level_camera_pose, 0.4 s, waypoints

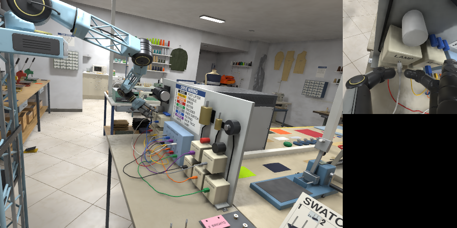R -120 395 1450, 75 66 -1, 34 -39 -86, 19, tips 0 -22 158, 30 116 165, 0 20 160, -30 121 160. Base. Camera 565, 3 24 97, 99 -11 0
R470599613575566499534461414019t500500500i500500500m500500500r500500500 B500500500

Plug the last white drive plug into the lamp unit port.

R469599612573568495531461413019i500505495m500500501r500502498
